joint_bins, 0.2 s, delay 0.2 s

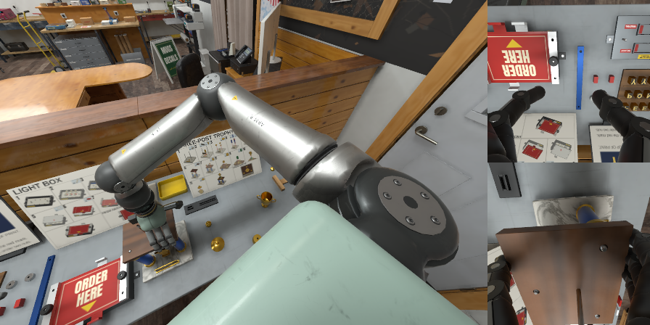R joints 97 4 -113 96 -64 4 15, 466 42 184, 2 3 -100, -97 24 -1, 126, tips 0 -78 144, 23 69 146, 0 69 147, -23 69 146. L joints 116 64 -128 87 -76 12 1, 514 500 262, 0 0 -100, 33 94 0, 55, tips 0 37 145, 23 -102 129, 0 -36 147, -23 -103 129. Torso joints 909. Base. Camera 117 -46 783, 51 -42 -75, -63 -77 0

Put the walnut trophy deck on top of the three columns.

127 128 127 127 129 127 127 231 128 128 128 128 128 128 128 128 128 128 128 128 128 128 128 128 128 128 128 113 128 128 128 128 128 128 128 128 128 128 128 128 128 128 128 128
